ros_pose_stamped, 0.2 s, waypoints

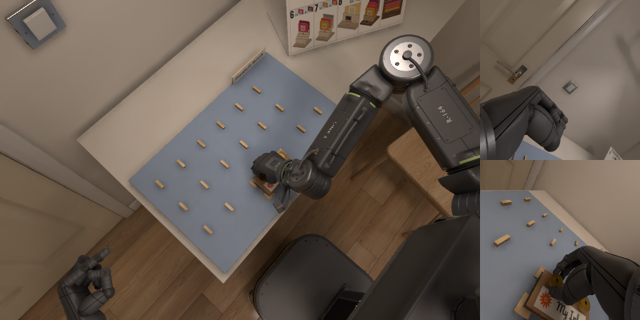R 442 -60 47, 0 1 -100, 100 -5 0, 16, tips 12 24 104, 20 53 105, 5 52 105, -9 36 47, -18 35 43. L 504 289 340, 25 -97 1, -97 -25 1, 0, tips 18 -37 67, 15 -40 105, 5 -37 63, -8 -34 56, -19 -32 50. Camera 342 179 868, 20 -26 -94, -74 -67 3
right_pose: {position: {x: 0.4422, y: -0.0603, z: 0.0473}, orientation: {x: -0.725, y: -0.689, z: -0.004, w: 0.001}}
right_gripper: {position: 0.0163}
right_thumb: {thumb_x: 0.0118, thumb_y: 0.0238, thumb_z: 0.1039}
right_index: {index_x: 0.0197, index_y: 0.0535, index_z: 0.1050}
right_middle: {middle_x: 0.0051, middle_y: 0.0521, middle_z: 0.1053}
right_ring: {ring_x: -0.0089, ring_y: 0.0356, ring_z: 0.0473}
right_little: {little_x: -0.0183, little_y: 0.0349, little_z: 0.0427}
left_pose: {position: {x: 0.5045, y: 0.2893, z: 0.3403}, orientation: {x: 0.559, y: -0.430, z: 0.560, w: 0.436}}
left_gripper: {position: 0.0000}
left_thumb: {thumb_x: 0.0181, thumb_y: -0.0369, thumb_z: 0.0674}
left_index: {index_x: 0.0149, index_y: -0.0398, index_z: 0.1045}
left_middle: {middle_x: 0.0048, middle_y: -0.0369, middle_z: 0.0629}
left_ring: {ring_x: -0.0082, ring_y: -0.0337, ring_z: 0.0556}
left_little: {little_x: -0.0191, little_y: -0.0324, little_z: 0.0500}

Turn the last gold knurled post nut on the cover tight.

right_pose: {position: {x: 0.4423, y: -0.0600, z: 0.0473}, orientation: {x: -0.723, y: -0.690, z: -0.001, w: 0.001}}
right_gripper: {position: 0.0016}
right_thumb: {thumb_x: 0.0138, thumb_y: 0.0314, thumb_z: 0.1024}
right_index: {index_x: 0.0192, index_y: 0.0500, index_z: 0.1045}
right_middle: {middle_x: 0.0051, middle_y: 0.0491, middle_z: 0.1044}
right_ring: {ring_x: -0.0086, ring_y: 0.0353, ring_z: 0.0476}
right_little: {little_x: -0.0180, little_y: 0.0350, little_z: 0.0426}
left_pose: {position: {x: 0.5045, y: 0.2902, z: 0.3403}, orientation: {x: 0.558, y: -0.433, z: 0.560, w: 0.434}}
left_thumb: {thumb_x: 0.0181, thumb_y: -0.0370, thumb_z: 0.0674}
left_index: {index_x: 0.0145, index_y: -0.0395, index_z: 0.1045}
left_middle: {middle_x: 0.0050, middle_y: -0.0367, middle_z: 0.0633}
left_ring: {ring_x: -0.0080, ring_y: -0.0333, ring_z: 0.0563}
left_little: {little_x: -0.0188, little_y: -0.0323, little_z: 0.0507}
